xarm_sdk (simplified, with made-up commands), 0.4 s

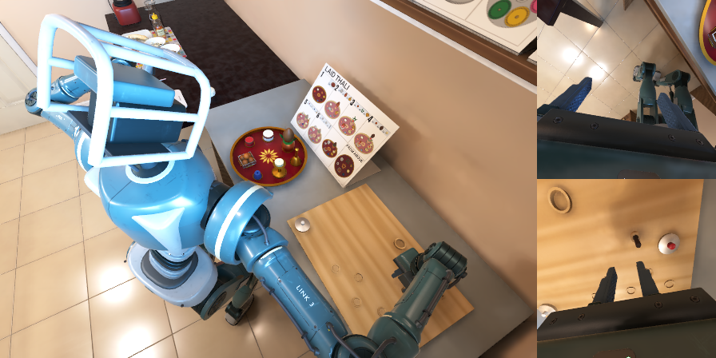R 211 -616 98, 0 1 -100, -53 -85 -1, 34. L 247 329 238, 0 0 -100, 0 -100 0, 110. Base. Camera -119 -392 848, 48 31 -82, 52 -85 -1
right.set_servo_cartesian([210.6, -616.3, 97.5, -179.3, 0.1, -32.1])
right.set_gripper_position(263)
left.set_servo_cartesian([247.0, 328.6, 238.1, 180.0, 0.0, 0.1])
left.set_gripper_position(850)
base.move(0.0, 0.0, 0.0)

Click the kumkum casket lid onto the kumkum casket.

right.set_servo_cartesian([167.6, -687.7, 78.3, -179.6, 0.1, -32.1])
left.set_servo_cartesian([247.2, 328.7, 238.1, 180.0, 0.0, 0.1])
